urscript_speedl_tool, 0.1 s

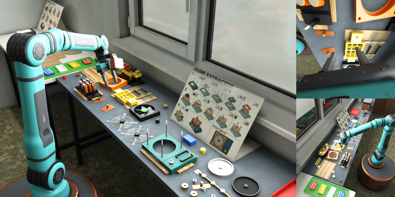R -228 789 1588, 24 95 -19, 63 0 78, 60. Base. Camera 894, -1 49 87, 100 2 0

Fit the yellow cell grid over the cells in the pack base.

speedl(in_tool([-0.159, 0.092, 0.086, 0.05, 0.69, 0.66]), a=5)
rq_move(117)
set_base([0.000, 0.000, 0.00])
